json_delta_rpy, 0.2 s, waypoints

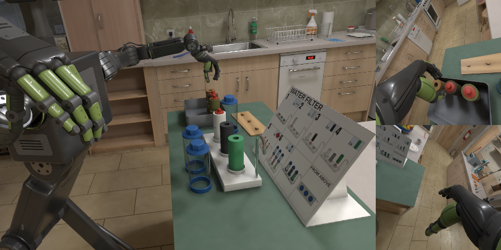R 308 -381 463, 0 0 -100, 100 0 0, 96, tips 15 -12 123, 21 106 124, 4 106 125, -13 107 122, -28 104 102. L 374 695 213, 2 -1 -100, -62 -78 0, 37, tips 16 -21 124, 24 -72 125, 7 -73 125, -10 -40 66, -22 -39 59. Base. Camera 543 -652 595, -21 88 -42, 98 19 -9

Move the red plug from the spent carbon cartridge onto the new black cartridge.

{"right": {"position": {"x": -0.1, "y": -0.2, "z": -0.1}}, "left": {"position": {"x": 0.1, "y": 4.9, "z": -10.2}, "rotation": {"roll": 0.5, "pitch": 0.2, "yaw": 0.4}, "grip": 0.39, "thumb": {"thumb_x": 0.1, "thumb_y": -0.1, "thumb_z": 0.0}, "index": {"index_x": 0.0, "index_y": -0.9, "index_z": 0.0}, "middle": {"middle_x": 0.0, "middle_y": -0.9, "middle_z": -0.1}, "ring": {"ring_x": 0.0, "ring_y": 0.1, "ring_z": -0.1}, "little": {"little_x": 0.3, "little_y": 0.7, "little_z": -0.7}}}
